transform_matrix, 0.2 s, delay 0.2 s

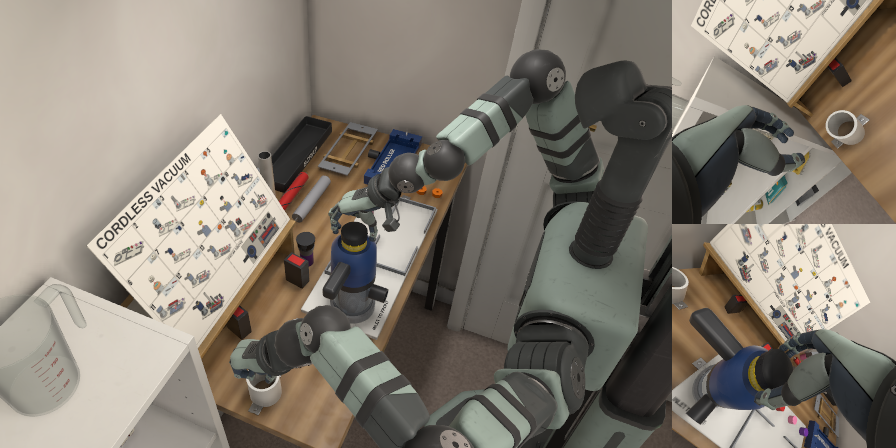R 473 9 256, -1 -2 -100, 100 4 -1, 63, tips 13 1 104, 20 77 105, 5 77 105, -8 34 55. L 512 341 201, -1 -1 -100, -100 0 1, 26, tips 13 -20 105, 20 -58 106, 6 -58 105, -9 -34 55. Base. Camera 174 751 1092, 29 -64 -71, -91 -41 0
right matrix: -0.045 0.999 -0.010 0.473 0.999 0.044 -0.021 0.009 -0.020 -0.011 -1.000 0.256; gripper: 0.063; thumb: 0.013 0.001 0.104; index: 0.020 0.077 0.105; middle: 0.005 0.077 0.105; ring: -0.008 0.034 0.055
left matrix: 0.003 -1.000 -0.006 0.512 -1.000 -0.003 -0.008 0.341 0.008 0.006 -1.000 0.201; gripper: 0.026; thumb: 0.013 -0.020 0.105; index: 0.020 -0.058 0.106; middle: 0.006 -0.058 0.105; ring: -0.009 -0.034 0.055
base: 0.000 0.000 0.000

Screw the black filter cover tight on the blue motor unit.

right matrix: -0.692 0.722 -0.008 0.473 0.722 0.692 -0.013 0.010 -0.004 -0.015 -1.000 0.255; thumb: 0.012 0.000 0.104
left matrix: 0.003 -1.000 -0.007 0.512 -1.000 -0.003 -0.009 0.341 0.009 0.007 -1.000 0.201
